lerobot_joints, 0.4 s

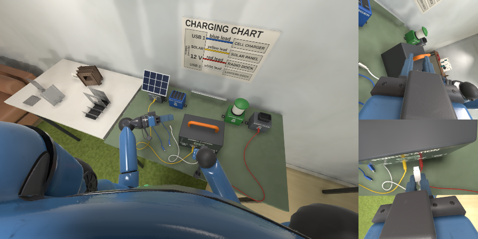R joints -40 -16 132 -15 -98 38, 344 -68 117, 37 -2 -93, -4 -100 0, 15. L joints 19 -7 113 76 -83 -23, 482 128 226, 49 -85 -20, -49 -46 74, 28. Torso joints 770. Base. Camera 99 11 829, 53 9 -84, 17 -99 0
{"right_j1.pos": -40.0, "right_j2.pos": -16.5, "right_j3.pos": 131.5, "right_j4.pos": -14.7, "right_j5.pos": -98.3, "right_j6.pos": 37.9, "right_grip.pos": 16, "left_j1.pos": 19.2, "left_j2.pos": -6.6, "left_j3.pos": 112.9, "left_j4.pos": 76.0, "left_j5.pos": -83.3, "left_j6.pos": -22.8, "left_grip.pos": 30, "t1.pos": 769.6, "forward.pos": 0.0, "left.pos": 0.0, "turn_left.pos": 0.0}

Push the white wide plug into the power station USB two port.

{"right_j1.pos": -37.7, "right_j2.pos": -16.0, "right_j3.pos": 130.5, "right_j4.pos": -13.4, "right_j5.pos": -98.9, "right_j6.pos": 37.8, "right_grip.pos": 0, "left_j1.pos": 18.9, "left_j2.pos": -6.6, "left_j3.pos": 112.8, "left_j4.pos": 75.9, "left_j5.pos": -82.9, "left_j6.pos": -22.8, "left_grip.pos": 30, "t1.pos": 769.6, "forward.pos": 0.1, "left.pos": 0.0, "turn_left.pos": 0.0}
